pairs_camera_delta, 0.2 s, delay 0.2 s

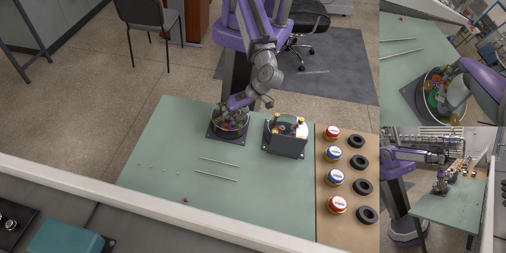R 181 -27 1005, 4 64 77, -100 6 0, 0, tips 18 35 104, 19 58 103, 7 34 78, -8 30 70, -18 31 62. Base. Camera 852, -4 -63 -77

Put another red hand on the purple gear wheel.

position x=-2 y=+8 z=+4 thumb thumb_x=+0 thumb_y=+1 thumb_z=-1 index index_x=+1 index_y=-4 index_z=-1 middle middle_x=+0 middle_y=+0 middle_z=+0 ring ring_x=+0 ring_y=+0 ring_z=-1 little little_x=+1 little_y=+0 little_z=+1 | base forward=+0 left=+0 turn_left=+0.0
